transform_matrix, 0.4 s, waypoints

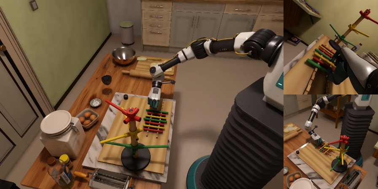R 283 -513 819, 26 24 -94, 69 63 35, 11, tips 17 28 106, 18 65 108, 7 43 74, -10 40 66, -22 39 60. Base. Camera 802 108 1712, -40 -61 -69, -82 58 -3
matrix: -0.676 0.689 0.263 0.283 0.737 0.633 0.235 -0.513 -0.004 0.353 -0.936 0.819; gripper: 0.011; thumb: 0.017 0.028 0.106; index: 0.018 0.065 0.108; middle: 0.007 0.043 0.074; ring: -0.010 0.040 0.066; little: -0.022 0.039 0.060
base: 0.000 0.000 0.000

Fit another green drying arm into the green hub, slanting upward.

matrix: -0.676 0.690 0.259 0.275 0.737 0.634 0.234 -0.517 -0.003 0.349 -0.937 0.809; gripper: 0.012; thumb: 0.017 0.028 0.107; index: 0.018 0.066 0.107; ring: -0.010 0.040 0.065; little: -0.021 0.039 0.059
base: 0.001 0.000 0.000
